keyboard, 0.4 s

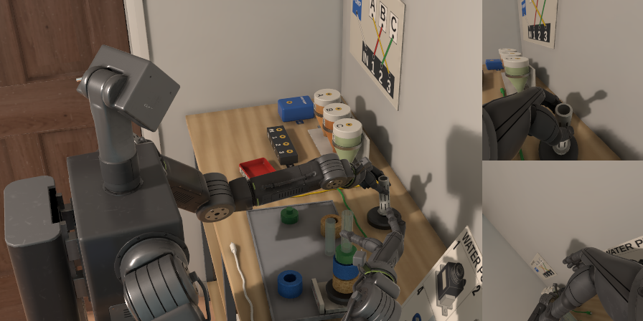R 196 850 1133, -39 -1 92, 91 -15 39, 81, tips 13 -10 103, 18 89 104, 3 90 105, -11 90 102, -24 88 86. L 316 1087 1598, 74 67 -10, -14 1 -99, 18, tips 13 -25 104, 20 -54 105, 5 -58 105, -9 -36 47, -18 -35 43. Camera 2014, -3 52 85, 100 5 0

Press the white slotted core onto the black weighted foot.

L> a2 w1 x14 thumb -1 5 2 index 0 -1 1 middle 0 -1 1
